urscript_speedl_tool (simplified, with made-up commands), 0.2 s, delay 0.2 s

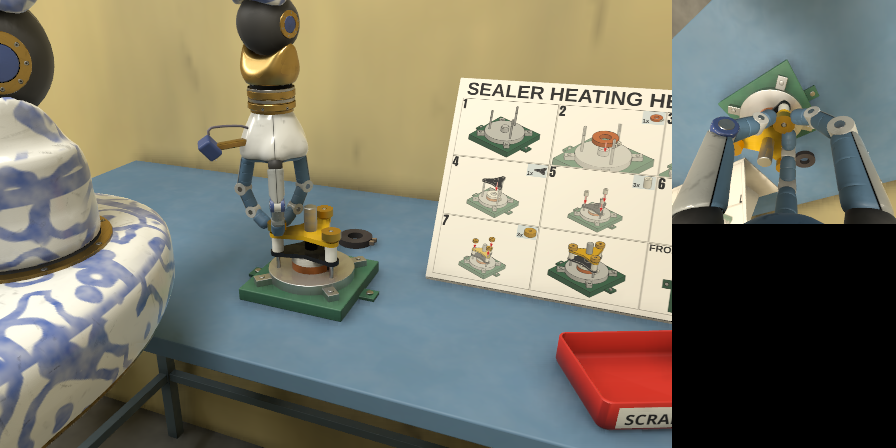R -80 301 720, 0 100 -1, -13 1 99, 19, tips 0 -18 146, 16 8 145, -10 13 145. Base. Camera 404, 0 39 92, 100 0 0

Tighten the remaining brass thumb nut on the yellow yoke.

speedl(in_tool([0.000, 0.000, 0.000, 0.00, 0.00, 0.00]), a=5)
rq_move(213)
set_thumb([0.000, -0.010, 0.002])
set_index([0.000, 0.002, 0.002])
set_middle([-0.008, 0.003, -0.001])
set_base([0.000, 0.000, 0.00])
